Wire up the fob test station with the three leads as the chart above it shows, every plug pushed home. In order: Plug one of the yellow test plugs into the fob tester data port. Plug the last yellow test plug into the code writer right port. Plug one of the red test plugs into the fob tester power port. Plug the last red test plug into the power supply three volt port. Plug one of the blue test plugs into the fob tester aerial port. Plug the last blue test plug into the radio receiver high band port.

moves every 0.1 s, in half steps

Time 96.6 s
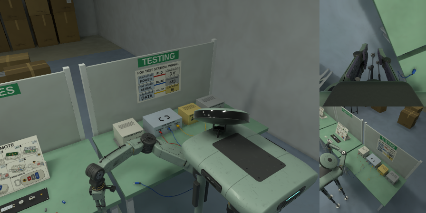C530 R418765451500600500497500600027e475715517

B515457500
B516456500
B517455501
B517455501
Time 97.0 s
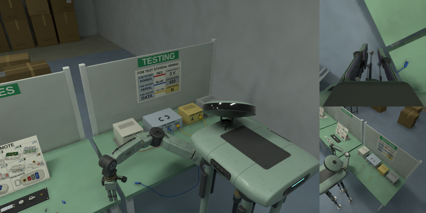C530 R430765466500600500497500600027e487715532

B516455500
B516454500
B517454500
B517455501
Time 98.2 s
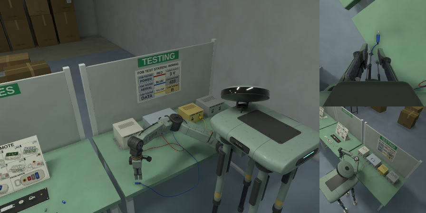C530 R461765503500600500497500600027e518715571

B505486500
B503491500
B502496500
hold
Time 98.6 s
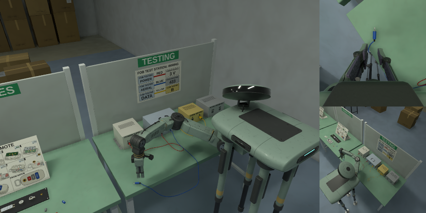C530 R463765506500600500497500600027e521715574

hold
hold
hold
hold
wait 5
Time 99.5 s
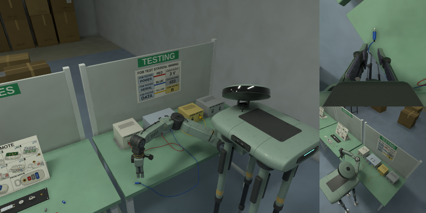C530 R463765506500600500497500600027e521715574

R492522503
R485546505
R480566506500502500500
R480572506e492532500
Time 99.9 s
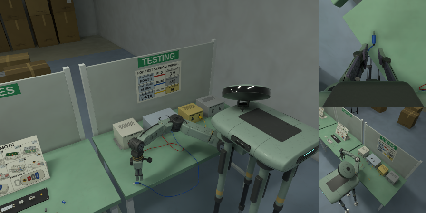C530 R460773507500600500497500600027e520720574

R486566503
R496552502
R500532500
R501518501
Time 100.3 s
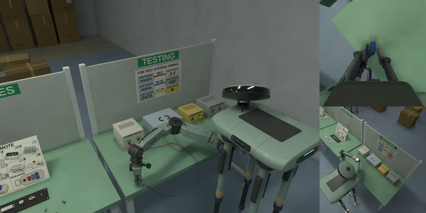C530 R458784507500600500498500600027e519725575

R500508500
hold
hold
hold
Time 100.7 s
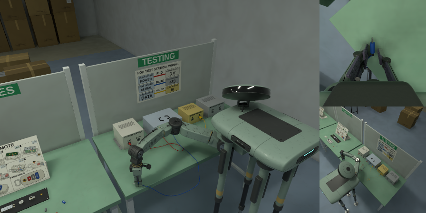C530 R458785507500600500498500600027e519725575

hold
hold
hold
hold
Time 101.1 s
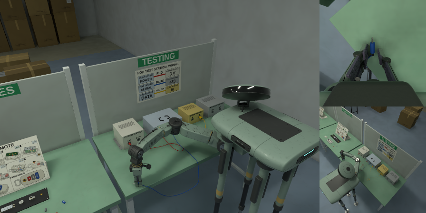C530 R458785507500600500498500600027e519725575

hold
hold
R500500500500500500473
hold
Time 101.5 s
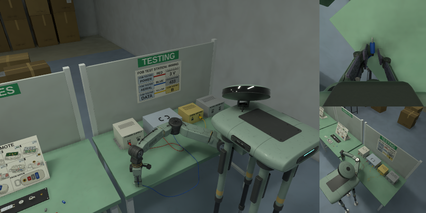C530 R458785507500600500498500600026e519725575

hold
hold
hold
hold
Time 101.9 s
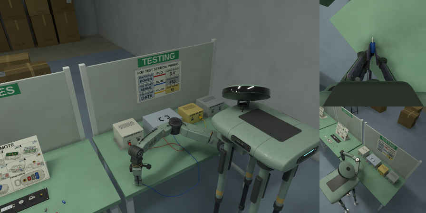C530 R458785507500600500498500600012e519725575

hold
hold
hold
hold
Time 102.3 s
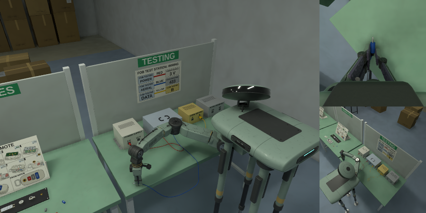C530 R458785507500600500498500600012e519725575

hold
hold
hold
R500490500
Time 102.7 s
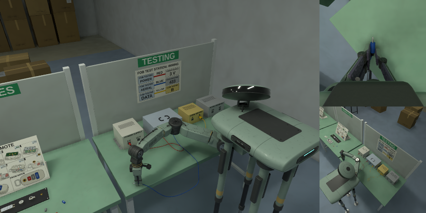C530 R458785507500600500498500600012e519725575

R501478501
R505462507
R515454516500502500500e512470517
R538456538500504500500e526466546
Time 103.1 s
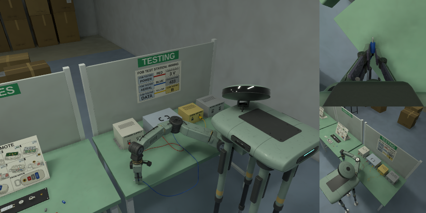C530 R460778509500600500498500600012e520722576

R560464561500506500500e541470576
R578468581501508499500e556474596
R586466590500510497500e566476599
R591468593500512497500e577476599
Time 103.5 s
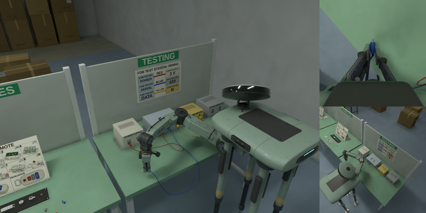C530 R474771524499600500504500600012e531716594

R594472595500512497500e587480597
R594478595500512497500e593484588
R591482596500514497500e599490584
R589486599500516497500e605494575
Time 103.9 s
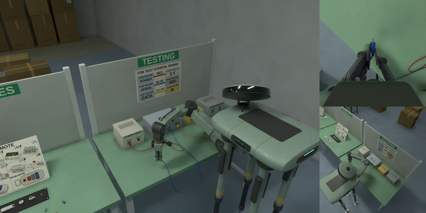C530 R493766543499600499513501599012e550712614

R585488606501516499500e613502572
R576490609500516497500e616508564
R569494613500516497500e621512555
R564496619500518497500
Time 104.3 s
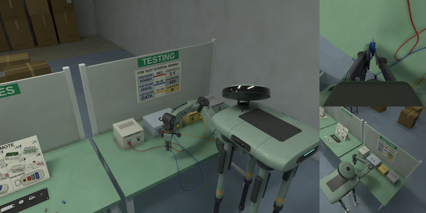C530 R509764565499600499524501597012e575714628

R563496621501518499500
R565498621501518499500
R567498616501518499500e621522517
R574500615501518499500e620518505
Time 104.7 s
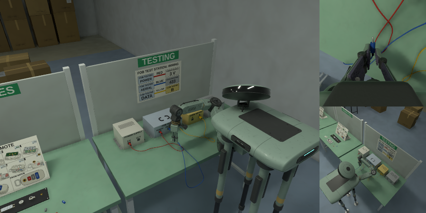C530 R523763590499600499536501593012e600719634

R578498613501516499500e630492489
R583500607501516499500e631488479
R587500600501516499500e621504476
R594500590501516499500e615508467
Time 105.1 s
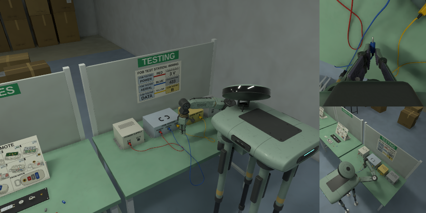C530 R540763612499600500547500588012e627719631

R602500584501516499500e618490452
R612500576500518500500e617492442
R614500571500518500500e608504439
R616500572501518499500e601492430
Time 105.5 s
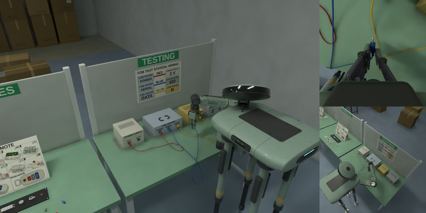C530 R562763628499600500557501582012e651720619

R612500571501516499500e585492432
R612500571501518499500e573506439
R613502572501518499500e560516447
R609504577501518499500e547492446
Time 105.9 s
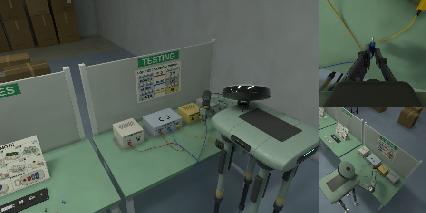C530 R586764643499600500567500574012e667721606

R604504580501516499500e534480452
R602504587501516499500e523488467
R598506588500516500500e514508485
R596506594501516499500e506516500
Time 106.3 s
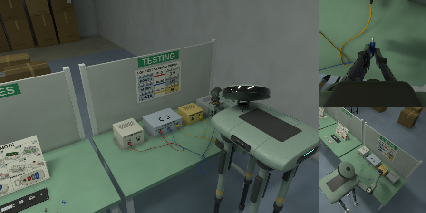C530 R607764660499600500575501566012e673719599

R591508596501514499500e496512510
R591508598501512499500e489510517
R590510597501512499500e484510523
R591512598503512500500e478510529
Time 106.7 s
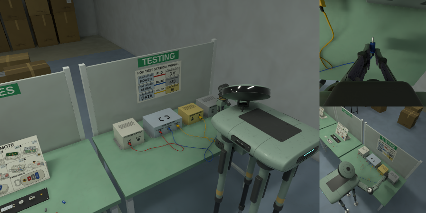C530 R627766679499600499581501558012e671722602

R589514599504510498500e470510538
R573514586503508497500e465512541
R549516573503506497500e462512541
R521524557e465510535
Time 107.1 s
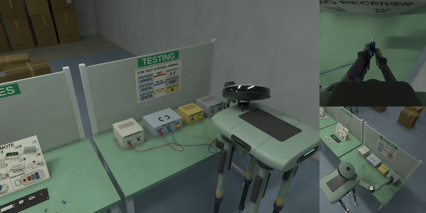C530 R643769697499600500585501553012e664724611

R495530544
R484526532
R487516517
R493506507
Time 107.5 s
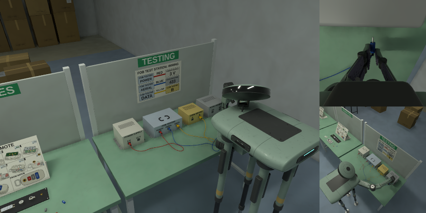C530 R642774704500600500585500553012e659726616

hold
hold
hold
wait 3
R497500503
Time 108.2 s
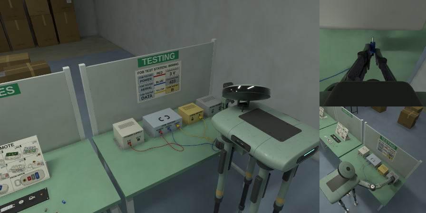C530 R642774704500600501585500553012e658726616

R495500506
R493500507
R493500507
R493500507
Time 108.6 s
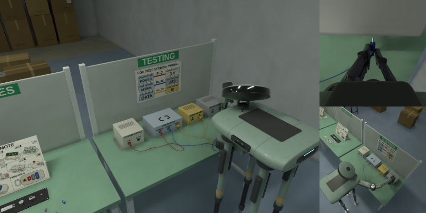C530 R640774705500600501585500553012e657727617

R492500509
R493500510
R493500510
R495500509
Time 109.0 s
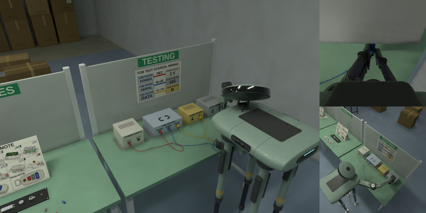C530 R639774707500600501585500553012e654727619

R493500510
R493500510
R495500509
R493498510
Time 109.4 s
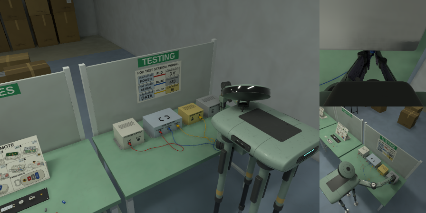C530 R638774709500600500585500553012e652727621

R492498512
R492498512501500501500
R492498512
R491498516
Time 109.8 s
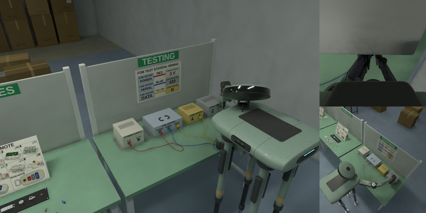C530 R637774710500600499585501553012e649727622

R489498517
R489498517
R489498517
R500500500501500501500
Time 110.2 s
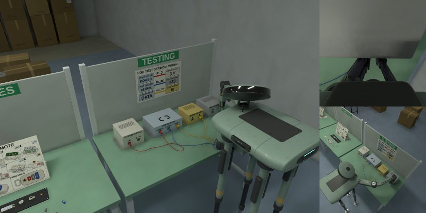C530 R637774711500600498585501553012e646727624

R500500500504500501500
hold
hold
hold
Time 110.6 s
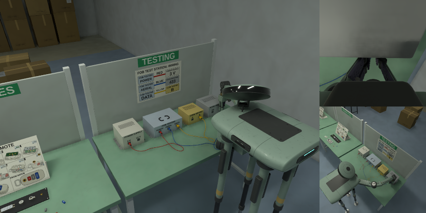C530 R637774711500600499585500553012e648727623

hold
R499498501
hold
hold
R499498501501500501515
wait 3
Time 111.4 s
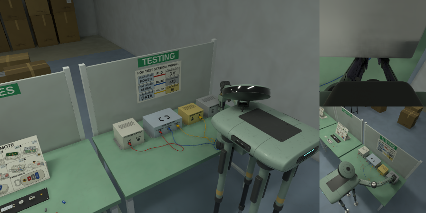C530 R636774711499600500585501553026e648727623

hold
hold
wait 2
R501490499
R503480494
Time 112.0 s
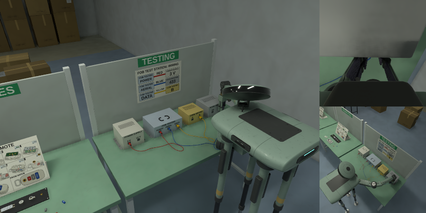C530 R637773711499600500585501553027e649727623

R507464487
R513452480
R523438464
R531434449e545464457
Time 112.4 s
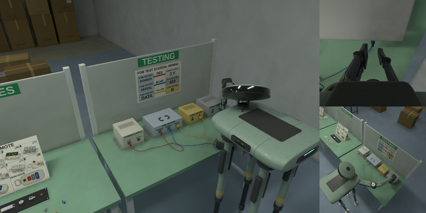C530 R639764707499600500585500553027e652723620

R537436436e555464447
R540438433e552468447
R540440433e547470446
R537442436
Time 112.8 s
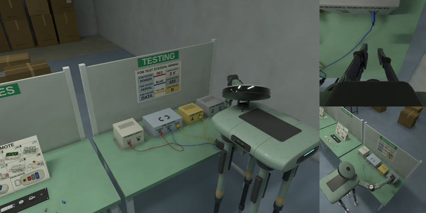C530 R647751694499600501585500553027e663716609

R533448444
R527460454
R517476472
R511484483
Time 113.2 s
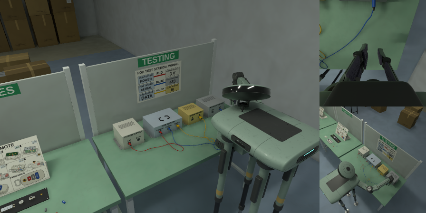C530 R653742685499600501585500553027e669713601

R505492491
hold
hold
hold
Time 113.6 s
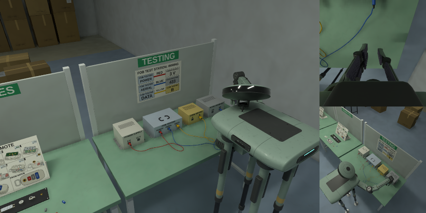C530 R653741683499600500585501553027e669712600

hold
hold
hold
hold
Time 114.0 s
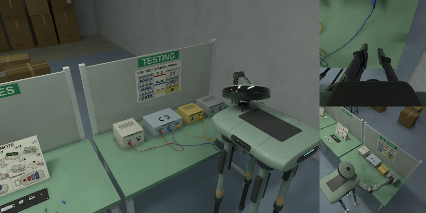C530 R653741683499600500585501553027e669712600

hold
hold
hold
hold
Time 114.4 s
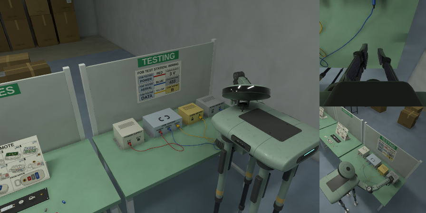C530 R653741683499600500585501553027e669712600

done
